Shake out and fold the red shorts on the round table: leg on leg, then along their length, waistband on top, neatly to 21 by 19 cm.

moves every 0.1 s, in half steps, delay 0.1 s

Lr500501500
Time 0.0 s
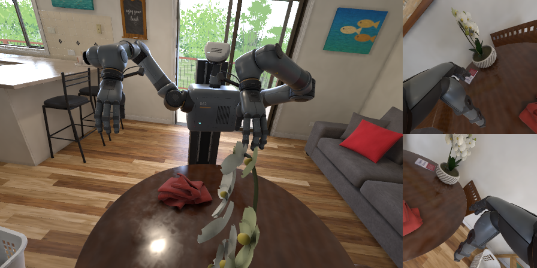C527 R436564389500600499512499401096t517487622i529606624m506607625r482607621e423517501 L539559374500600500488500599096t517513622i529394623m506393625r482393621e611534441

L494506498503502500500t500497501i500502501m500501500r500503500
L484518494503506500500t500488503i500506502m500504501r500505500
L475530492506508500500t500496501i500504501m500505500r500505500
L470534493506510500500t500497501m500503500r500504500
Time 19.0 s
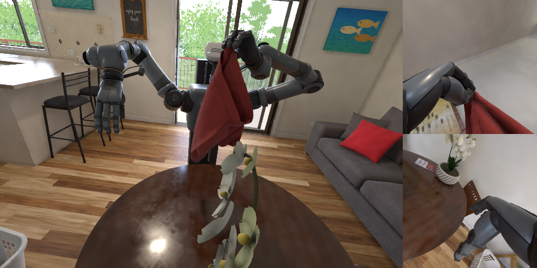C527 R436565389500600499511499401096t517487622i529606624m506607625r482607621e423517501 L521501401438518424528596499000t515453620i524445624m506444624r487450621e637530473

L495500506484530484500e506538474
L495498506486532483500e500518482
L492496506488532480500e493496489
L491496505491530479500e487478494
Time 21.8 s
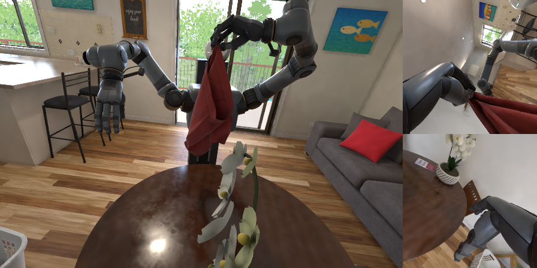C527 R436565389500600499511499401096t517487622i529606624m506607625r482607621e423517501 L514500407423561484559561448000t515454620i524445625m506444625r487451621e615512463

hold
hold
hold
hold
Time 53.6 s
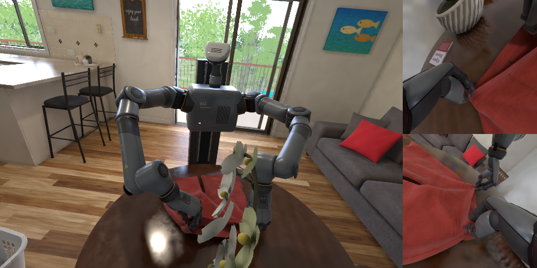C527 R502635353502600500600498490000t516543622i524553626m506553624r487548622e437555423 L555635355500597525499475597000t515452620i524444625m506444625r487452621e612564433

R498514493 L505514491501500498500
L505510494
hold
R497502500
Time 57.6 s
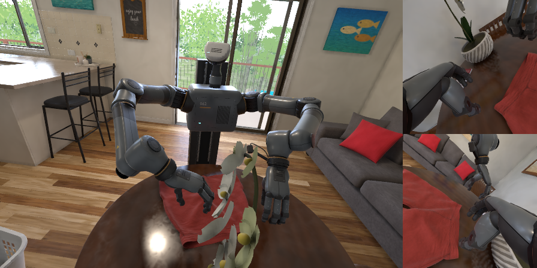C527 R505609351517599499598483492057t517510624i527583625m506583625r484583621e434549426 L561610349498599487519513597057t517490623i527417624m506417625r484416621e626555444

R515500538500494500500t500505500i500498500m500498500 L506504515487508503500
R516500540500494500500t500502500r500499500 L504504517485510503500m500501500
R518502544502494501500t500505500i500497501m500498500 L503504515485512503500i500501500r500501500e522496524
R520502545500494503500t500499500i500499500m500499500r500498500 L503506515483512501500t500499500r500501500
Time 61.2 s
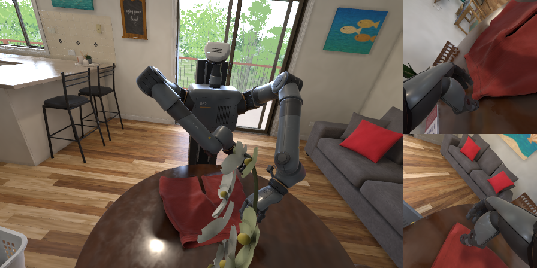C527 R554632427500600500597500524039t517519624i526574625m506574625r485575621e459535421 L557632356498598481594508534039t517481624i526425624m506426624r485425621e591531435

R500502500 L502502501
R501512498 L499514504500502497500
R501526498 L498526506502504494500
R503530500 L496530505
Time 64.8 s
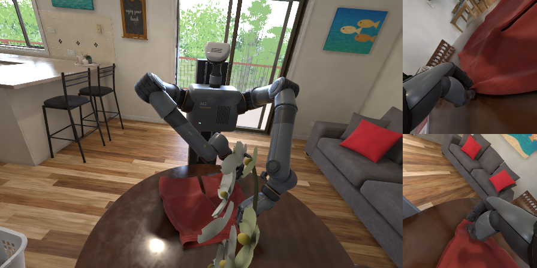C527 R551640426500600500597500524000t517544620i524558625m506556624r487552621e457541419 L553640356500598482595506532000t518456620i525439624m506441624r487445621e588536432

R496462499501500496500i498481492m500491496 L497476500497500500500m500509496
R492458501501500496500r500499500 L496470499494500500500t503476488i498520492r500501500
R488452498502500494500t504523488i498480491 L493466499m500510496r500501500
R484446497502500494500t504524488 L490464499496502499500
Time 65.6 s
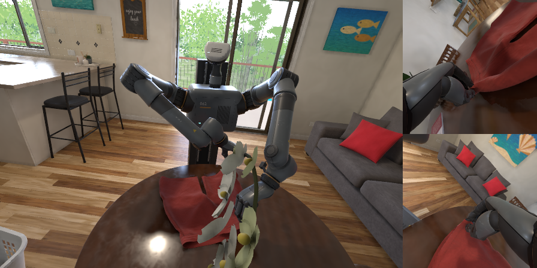C527 R545620425508600501597491523000t517545621i524558625m506557625r487551621e442535427 L549627355500597476595507531000t518455621i525439625m506441625r487447621e587527437

R452448489504500493500 L471466494494502500500
R449452486504500493500r500499500 L467468493494500500500
R445456488504500493500 L464472493494500500500
R441460487501498493500 L462474492493502499500
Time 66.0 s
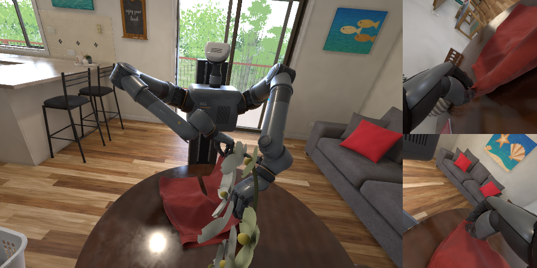C527 R533608422515599504596484523000t517545621i524558625m506556625r487550621e425536439 L541619354500596471595509530000t518455621i525439625m506441625r487447621e582523439

R436468486501500493500 L461478491493502499500
R436474486504500493500 L458480491494500500500
R435480484504500493500 L458486491493500502500
R432484482502500494500 L458490491493502502500
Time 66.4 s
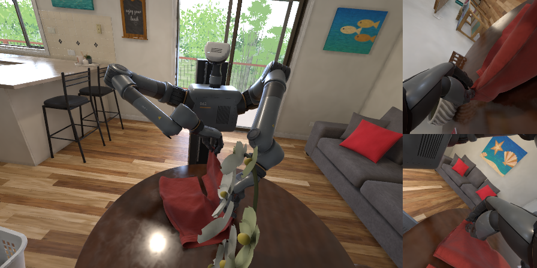C527 R521602419520598505595479523000t517545621i524558625m506556625r487550621e416539448 L534615352500595467595510529000t518455621i525439625m506441625r487447621e579522440

R430492483504500493500 L456496490494502500500
R430498483502500491500 L456498490493500499500
R430506483501500493500 L455502491493500499500
R430510483502500494500 L455506491493500502500
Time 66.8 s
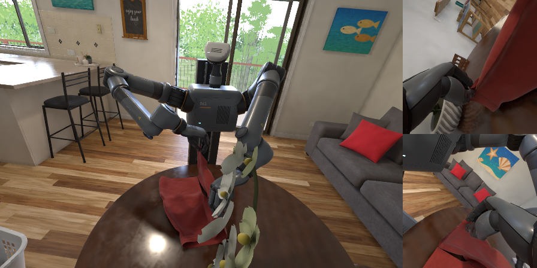C527 R506601416526596506594473522000t517545621i524558625m506556625r487550621e409543459 L525614350499593463595512528000t518455621i525439625m506441625r487447621e573523439

R433518486504498493500 L458510491493500502500
R438524484504498493500 L461514491494502500500
R442528485502500494500 L462518492494502500500
R445530485502500494500 L465520492494500500500
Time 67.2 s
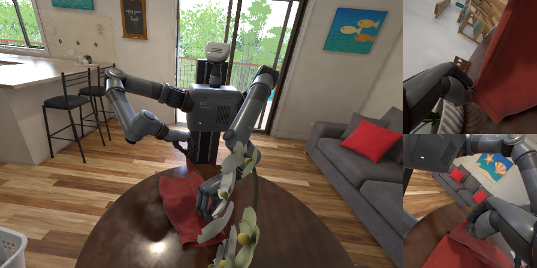C527 R491606412532594508592467522000t516545621i524557625m506556625r487550621e405547467 L514617347498591459596514526000t518455621i525439625m506441625r487447621e567527437

R451534487501500493500 L471522494494500500500
R456536490501500493500 L474522494494500500500
R462536492501500496500 L477522496494502500500
R468536491501500496500 L480522496494502500500
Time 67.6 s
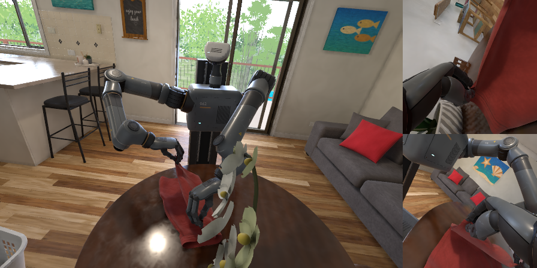C527 R481613409536593509590462522000t516545621i524557625m506556625r487550621e404549468 L508622346498589455596515525000t518455621i525439625m506441625r487447621e565532435

R475534495501500496500 L484522497494500500500
R480530496 L487520497
R490516497501500498500
R496506499 L497502500
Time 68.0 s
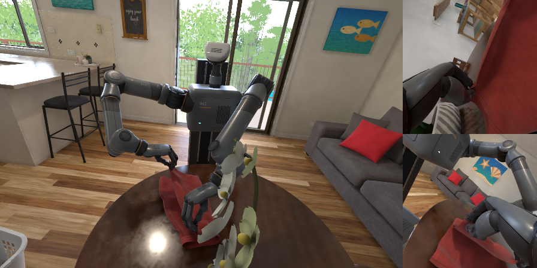C527 R477619408539592509589460522000t516545621i524557625m506556625r487550621e404549466 L506626345498588453596515525000t518455621i525439625m506441625r487447621e564535434

hold
L502500501
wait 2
L500500500
R500502500 L500502500
R496512499500502494500 L497508500497500500500
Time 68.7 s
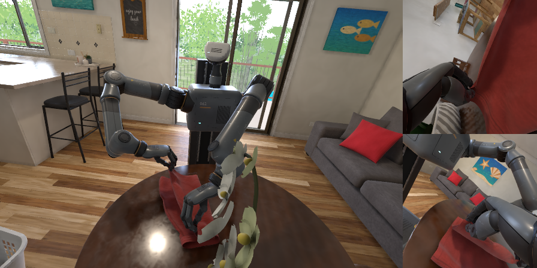C527 R477620408539592510589460522000t516545621i524557625m506556625r487550621e404550466 L506626345498588453596516525000t518455621i525439625m506441625r487447621e564535434

R491522498502502488500 L494514498
R487530497504500485500 L493518499497502500500
R485536496504498483500 L491522498496502502500
R485538496504500480500 L493526499496500502500
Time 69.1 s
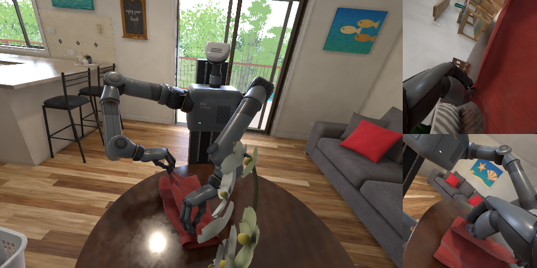C527 R475624408545589511586454521000t516545621i524557625m506556624r487550621e404551464 L505628345498587452596516524000t518455621i525439625m506441625r487447621e564538433

R490538497504500480500 L494526498496500502500
R491534498505500481500 L493524499494500500500
R493532499504500483500 L494522500
R494526500503500487500 L496518502
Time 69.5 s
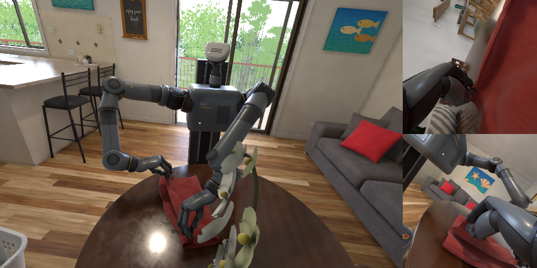C527 R473632407559579514577439519000t516545621i524557625m506556624r487550621e406557456 L503635344497586448596518524000t518455621i525439625m506441625r487447621e566544430

R496518499502502491500 L497514500
R498510499 L500508500
R500504500501500498500
hold
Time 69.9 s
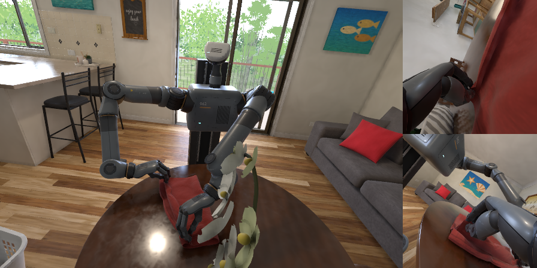C527 R472636407563576515574435517000t516545621i524557625m506556624r487550621e406559455 L502637345497585448596518524000t518455621i525439625m506441625r487447621e566545430

hold
R499498502i498480491 L498500499t503477488i498521492
R497498500t503514494i499486495m500494497r500503500 L496498499t501487494i499515495m500506497r500498500
R496498499t501498500i500497498m500501499r499508500 Lt499503500i500505498m500501499r499494500
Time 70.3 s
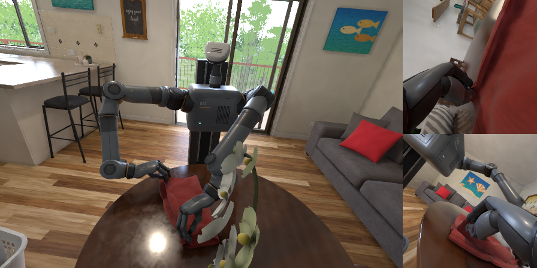C527 R472636407564576516574435517000t516545621i524557625m506556624r487550621e406559454 L502637344497585448596518524000t518455621i525439625m506441625r487447621e566545430

R496498499t500491502i500501499m500502500 L497498500t499511503i500501500m500499500r499493500
R496496499t500484502i501507499m500507500r499510500 L497498500t499516503i500496500m500494500r499492500
R496496499t501488502i500504500m500504500r500504500 L496498499i500497500m500496500r500496500
R496498499t500489501i501508500m500507500r499508500 Lt499511501i501493500m500493500r499493500
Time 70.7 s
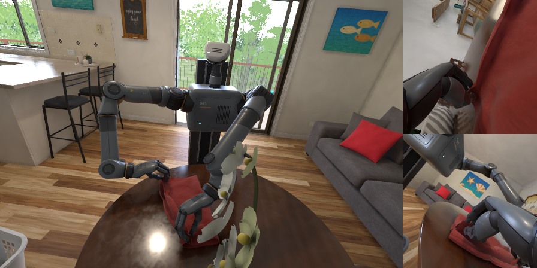C527 R471635407564576516574435518009t516534623i525560624m506560624r486560621e406559455 L501637344497585448596518524012t517467624i525438625m506438625r486439621e565545430

R496498499t500497500i500503500m500503500r500504500 L496500499t500501500i500499500m500499500r500498500
R496498499t500494500i501507500m500507500r499508500 Lt500504500i501495500m500495500r499494500
R494496500t500498500i500503500m500503500r500503500 L496496499t500500499i500499500m500499500r500498500
R488492498497502503500t500495500i500505500m500506500r499506500 L496490499500500503500t500506500i501493500m500493500r499493500
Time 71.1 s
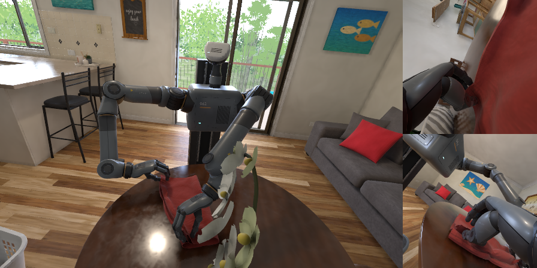C527 R470635407564576516574435518023t517527623i525567624m506567624r486567621e406559455 L501637344497586448596518524022t517473624i525434625m506434625r486434621e564546430

R483486496498502506500t500497500m500503500r500503500 L494484498500498506500t500501500i500499500m500499500r500499500
R480480496498504509500t500495500i500504500m500505500r500505500 L497478497500496506500t500506500i501494500m500494500r499494500
R480476496499504510500t500497500m500502500 L497474497500496506500t500501500i500499500m500499500r500499500
R477474496498504509500t500496500i500504500m500504500r500504500 L501472498502496507500t500505500i500495500m500495500r500495500
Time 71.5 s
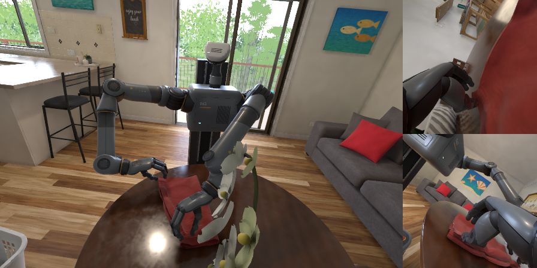C527 R465631406559579513578439516033t517522623i526571624m506572624r485572621e405556459 L499632343495586448594521526033t517478624i526429625m506429625r485428621e564544430

R478474495498504509500 L506472500502496507500t500501500i500499500m500499500r500499500
R480470496498504509500t500496500i500504500m500504500r500503500 L512468502501498508500t500505500i500496500m500496500r500496500
R480468496499502510500 L516464503501498508500t500502500i500499500m500499500r500499500
R480464496499504510500t500496500i500503500m500503500r500503500 L522462502502496507500t500504500i500496500m500496500r500496500
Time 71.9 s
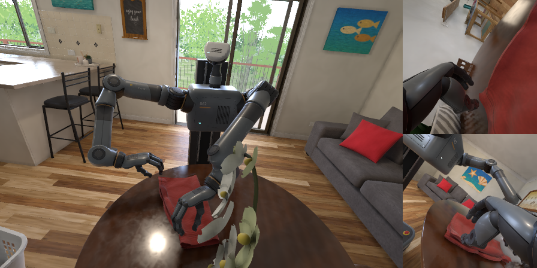C527 R461626405555583510581444515040t517519623i526575624m506575624r485575621e404554463 L501627344491586449593526528038t517480624i526426625m506426625r485426621e568541431

R480462496498504509500i500503500r500503500 L523458504500496506500t500501500i500499500m500499500r500499500
R478462498498504509500t500496500i500503500m500503500r500504500 L529456506500498506500t500504500i500496500m500496500r500496500
R480462496498504509500 L532458506502498507500t500503500
R490476497 L522474502
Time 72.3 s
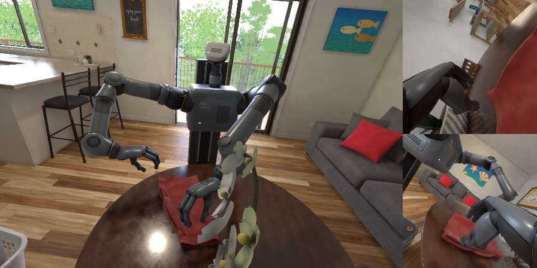C527 R456618404549587508586450513047t517515623i526578624m506578624r485579621e403551469 L506617344489585449591530530044t517483624i526423625m506423625r485423621e575535433

R497492497500500503500 L507490501
L500500500500500500500
hold
hold
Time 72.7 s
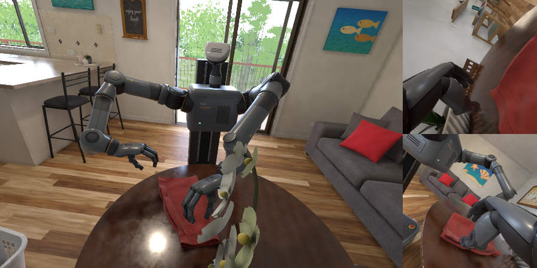C527 R455616403548588507587452513048t516514623i526579624m506579624r484580621e403550471 L508615345488586450590531531047t516485624i526422625m506421625r485421621e578532434

hold
hold
R494496498i500501500m500501500 L501502498502494501500
R488494493t500499500r500501500 L504502498502488504500
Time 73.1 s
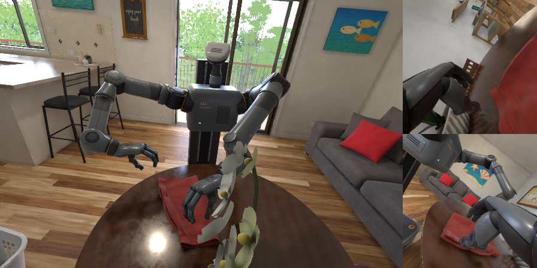C527 R455616403548588507587452513049t516514623i526579624m506580624r484580621e403550471 L508615345488586450589531532047t516485624i526422625m506421625r485421621e578532434

R486492488499502502500 L504500498502484507500
R486490488500502503500t500499500i500502500m500501500r500502500 L505498497502482507500t500501500i500499500r500499500
R485488487500502503500m500501500r500501500 L505498497505482507500
R484488484500502503500t500498500m500502500r500502500 L506500500505480507500m500499500
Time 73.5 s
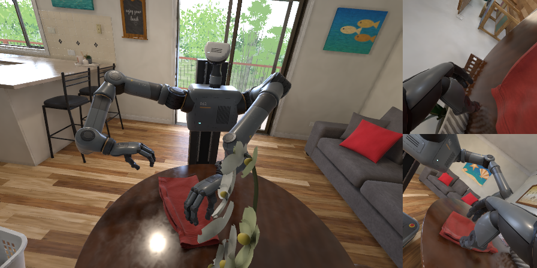C527 R452614401547588507587453512051t516513623i527581624m506581624r484581621e403550470 L509615344490586451583535544048t516485624i526421625m506421625r485421621e579532434

R481488482r500501500 L506502500504478508500
R481488482500502503500t500498500i500502500m500502500r500502500 L505500497504476508500t500501500i500499500r500499500e517510496
R483488480499502504500 L507500495505474509500m500499500e519512495
R481486479499502504500t501498500i500502500m500502500r500502500 L507502498504474511500e514510496
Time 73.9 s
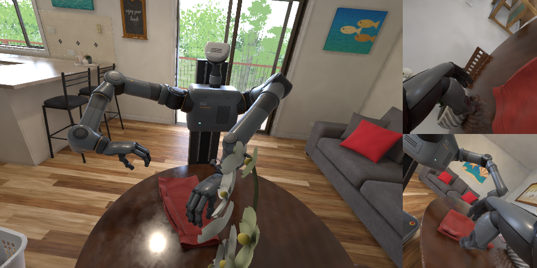C527 R448611396545589506589455511055t516511623i527582624m506583624r484583621e403550468 L511615344493588452571538559049t516486624i527420625m506420625r484420621e581533433

R478486479500504503500 L507502498504472511500e509510495
R480486478500504503500t500498500i500502500m500502500r500502500 L503500497505472509500t500501500i500499500m500499500r500499500
R481484476499502504500 L503502497507470511500
R482484475499502504500t500498500i500502500m500502500r500502500 L501504498507470511500
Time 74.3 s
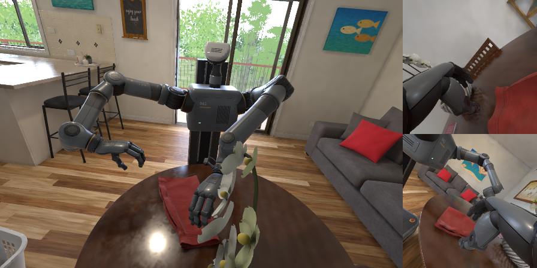C527 R444608392543590505590457509058t517510623i527584624m506584624r484584621e404550466 L512616343496589454557540572050t516487624i527420625m506420625r484419621e582535432

R483484473 L500502497512470507500
R483484473500502503500t500498500i500502500 L500502497516472506500t501501500i500499500m500499500r500499500
R483484473499504504500t500498500m500502500r500501500e508494481 L497504497519474505500
R486484473499504504500r500502500 L500508497520474504500
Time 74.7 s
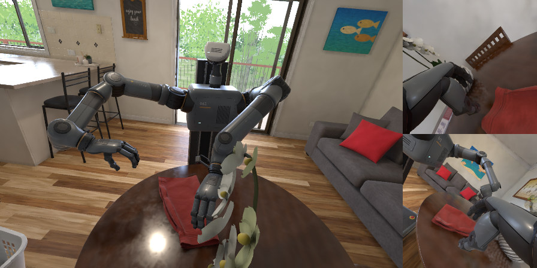C527 R439605386541591504591459507062t517508623i527586624m506586624r484586621e405550461 L512617343500593464535533588052t517487624i527419625m506419625r484419621e578536432

R488484471t500498500i500502500 L500510497520474504500
R488486471500502503500m500501500r500502500 L500510497519474505500t500501500
R486486473499502504500t500498500m500501500 L498514496519476505500
R488484471499502504500i500501500m500502500r500502500 L500514497519476505500
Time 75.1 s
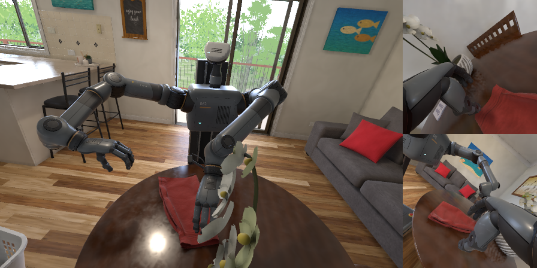C527 R437602380539592503592461506065t517506623i527588624m506587624r484588621e407550457 L512619343502597477518522596053t517488624i527419625m506418625r484418621e576539430

R490484471500502503500 L500514500519476505500
R492486472500502503500t500498500i500502500m500502500 L501514498517476504500i500499500m500499500r500499500
R492488475500502503500r500501500 L500516497516478503500
R492488475499502502500r500501500 L500516497516480503500
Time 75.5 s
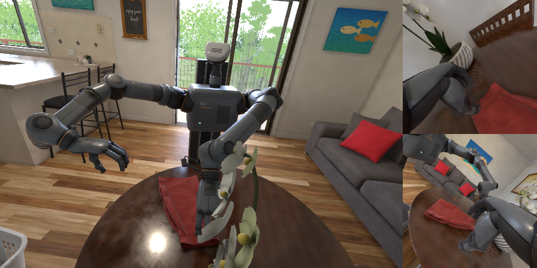C527 R434599374537593502593463505068t517504623i527589624m506589624r484589621e409551452 L512623343502600492500508600054t517488624i527418625m506418625r484418621e573546429

R494488476499502502500m500501500 L500516500516482503500
R495490478500502503500t500499500i500501500m500501500r500501500 L501514498513482503500t500501500
R497490479500502503500r500501500 L501514498512482502500
R497490479t500499500i500501500m500501500r500501500 L500512500510484503500
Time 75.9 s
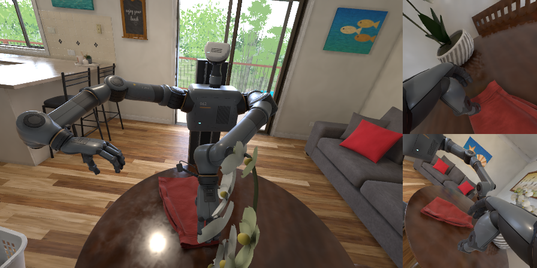C527 R433596368535594502593465503070t516503623i528590624m506590624r484590621e412552446 L512627343500600504484496599055t517489624i527418625m506418625r484418621e568553427

R497492482499502502500t500499500r500501500 L501512498510486503500
R497492485 L501510498509488502500
hold
hold
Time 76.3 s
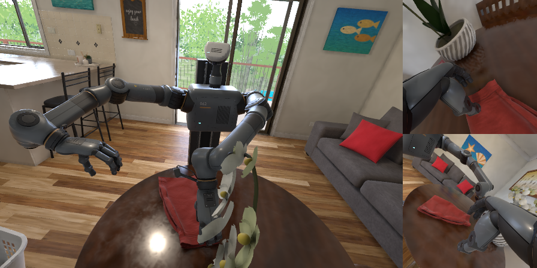C527 R432595365535594501594465503071t516503623i528591624m506591624r483591621e414553443 L512629343497599510476489597055t517489624i527418625m506418625r484418621e565557427

L500498500500500500500
hold
hold
L497516500
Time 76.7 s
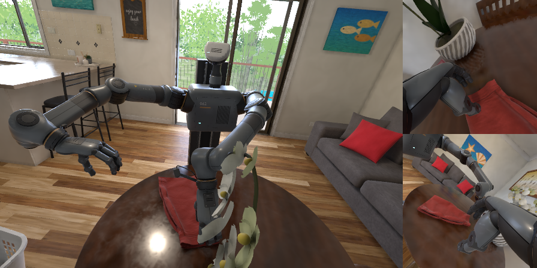C527 R432595365535594501594465503071t516503623i528591624m506591624r483591621e414553443 L512629343497599510476489597055t517489624i527418625m506418625r484418621e565557427

L494532500
L493540502
L494538500
R500500500 L496530499
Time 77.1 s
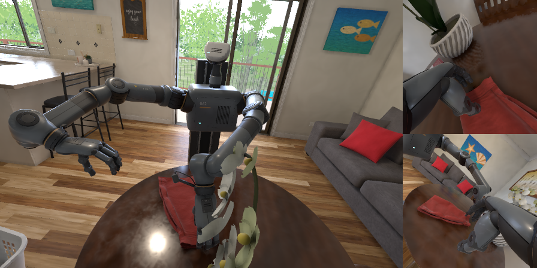C527 R432595365535594501594465503071t516503623i528591624m506591624r483591621e414553443 L511635343497599510476489597055t517489624i527418625m506418625r484418621e564561427

L499524502
L500514500
L500508500t500498500i500502500m500502500r500502500
L500504503t500494500i500503500r501506500
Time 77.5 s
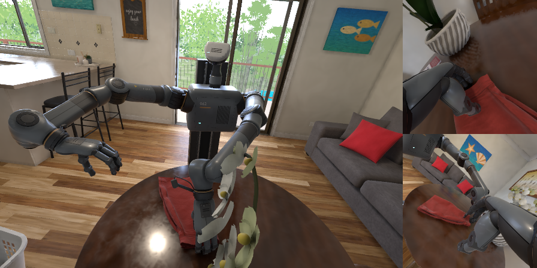C527 R432595365535594501594465503071t516503623i528591624m506591624r483591621e414553443 L510640343497599510476489597055t517489624i527418625m506418625r484418621e562565427

L499502504t500498500i500502500m500502500r500502500
L499500504t500496500i500503500m500502500r500505500
L499500504t501487498i499508499m500505499r500505500
L500500503t500497500i500504500m500505500r500503500
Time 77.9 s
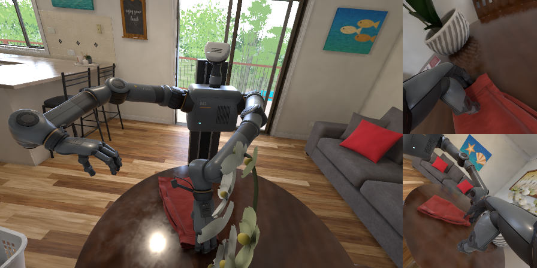C527 R432595365535594501594465503071t516503623i528591624m506591624r483591621e414553443 L510640344497599510476489597045t517483624i526422625m506421625r485423621e562564427

L500500503t500492499i500505500m500504500r500505500
L500500506t501482496i499511498m500507499r500505500
Lt502470490i499518495m500510497r500505500
L499500504t503472490i499518495m500511497r500505500
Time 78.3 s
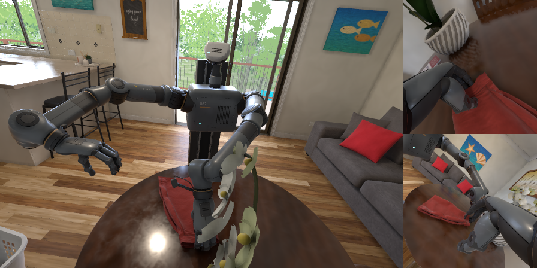C527 R432595365535594501594465503071t516503623i528591624m506591624r483591621e414553443 L510640345497599510476489597024t518470622i526431624m506427624r485428621e563564427

L499500504t502483494i499512497m500509498r501506500
L499500504t500496500i500505500m500506500r501506500
L499500504t500499502r501506500
L499500504t500501502i500505500r500505500
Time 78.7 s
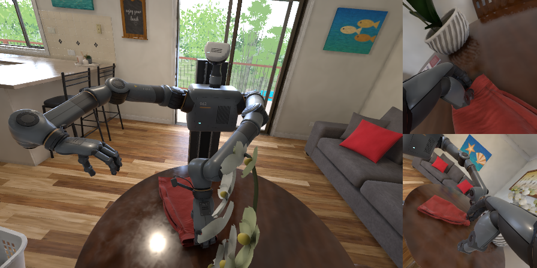C527 R432595365535594501594465503071t516503623i528591624m506591624r483591621e414553443 L510640346497599510476490597000t518454617i525440622m506437622r486435621e563563427

L499500504t500503502i500504500m500502501r500505500
L499500504t500504502i500503500r500504500
L500502506t500502501i500503499m500502500r500504500
L500502506t500500501i500504499m500503500
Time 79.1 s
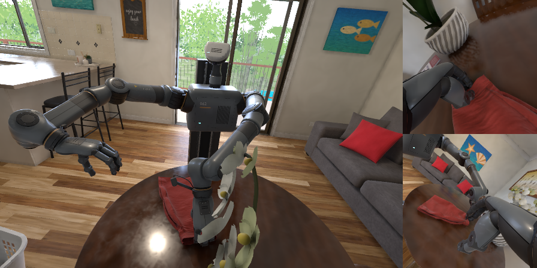C527 R432595365535594501594465503071t516503623i528591624m506591624r483591621e414553443 L510640346498599510476490597001t518457620i525442623m506439623r486441621e564562427

L498500506t500496499i500505498
L498500506t502487495i499510497m500506499r500501500
Lt502481491i499514495m500507497r500502500
L499502504t503480490i499515494m500507497
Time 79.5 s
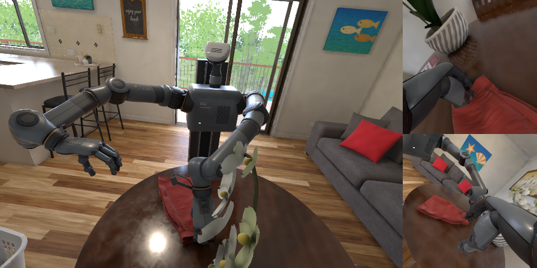C527 R432595365535594501594465503071t516503623i528591624m506591624r483591621e414553443 L509641347497599510476490597000t518456620i524442623m506442623r487443621e564561427

Lt503480490i499516494m500507497r500502500
L499500504r500502500
L499500504
Lt504480490i499517493m500507498r500502500
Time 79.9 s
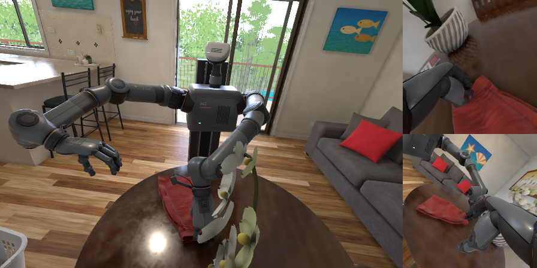C527 R432595365535594501594465503071t516503623i528591624m506591624r483591621e414553443 L509641348497599510476490597000t517454620i524443624m506443623r487445621e564561427

hold
Lm500508497
Lt504479490i499518493r500502499
Lt504479489
hold
Lt504478489i498519492m500508497r500501500
hold
Lr500501500
L500494503t504477488m500509496r500502500
L500484503498500499500
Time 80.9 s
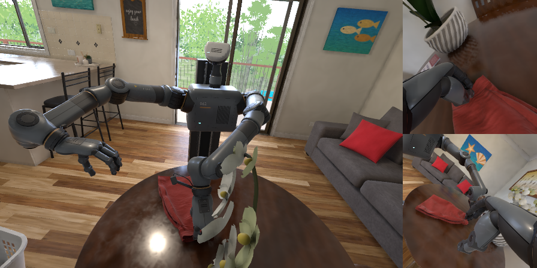C527 R432595365535594501594465503071t516503623i528591624m506591624r483591621e414553443 L509641348497599510476490597000t517454620i524443625m506444624r487448621e564561427

L499476504i498520491
L499472507497500500500
L499470507496500499500
L499468507496500499500m500509496
